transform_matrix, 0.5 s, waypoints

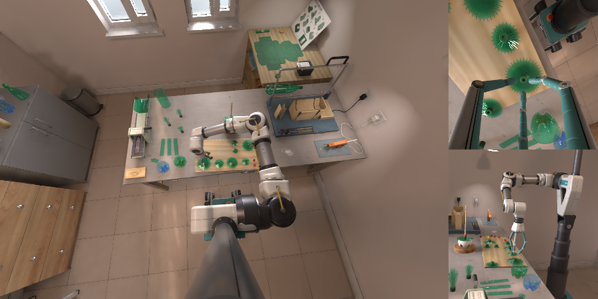R 392 130 73, 0 0 -100, -53 85 0, 30, tips 0 -22 199, 18 11 199, -19 11 199. Base. Camera 44 -6 1152, 37 -2 -93, -7 -100 0
matrix: -0.849 -0.528 -0.001 0.392 -0.528 0.849 -0.001 0.130 0.001 0.000 -1.000 0.073; gripper: 0.030; thumb: 0.000 -0.022 0.199; index: 0.018 0.011 0.199; middle: -0.019 0.011 0.199
base: 0.000 0.000 0.000

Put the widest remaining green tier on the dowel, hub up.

matrix: -0.849 -0.528 0.000 0.391 -0.528 0.849 0.002 0.132 0.000 0.002 -1.000 0.030; thumb: 0.000 -0.021 0.199; middle: -0.019 0.010 0.199
